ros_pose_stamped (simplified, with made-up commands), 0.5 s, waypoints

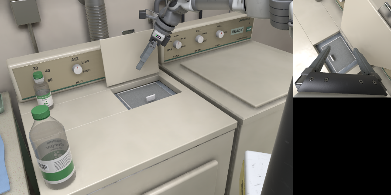R 531 515 115, -6 54 -84, 99 15 3, 77. Camera -312 225 494, 81 27 -52, 29 -96 -5
pose: {position: {x: 0.5306, y: 0.5146, z: 0.1146}, orientation: {x: -0.624, y: -0.728, z: -0.195, w: 0.206}}
gripper: {position: 0.0775}

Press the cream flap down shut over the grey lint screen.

pose: {position: {x: 0.5562, y: 0.5418, z: 0.1915}, orientation: {x: -0.801, y: -0.514, z: -0.264, w: 0.157}}
